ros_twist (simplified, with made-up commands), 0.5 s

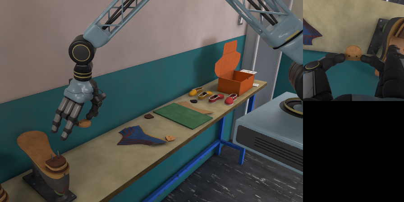R 655 468 1011, 13 4 -99, -22 98 1, 40, tips 0 -34 158, 30 106 172, 0 29 160, -30 98 175. Camera -156 871 1468, 67 -63 -39, -68 -74 1

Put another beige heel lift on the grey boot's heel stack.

twist: {linear: {x: -0.124, y: 0.196, z: 0.035}, angular: {x: 0.00, y: -0.01, z: -0.18}}
gripper: {position: 0.025}
thumb: {thumb_x: 0.000, thumb_y: 0.000, thumb_z: 0.000}
index: {index_x: 0.000, index_y: 0.000, index_z: 0.000}
middle: {middle_x: 0.000, middle_y: 0.000, middle_z: 0.000}
ring: {ring_x: 0.000, ring_y: 0.000, ring_z: 0.000}
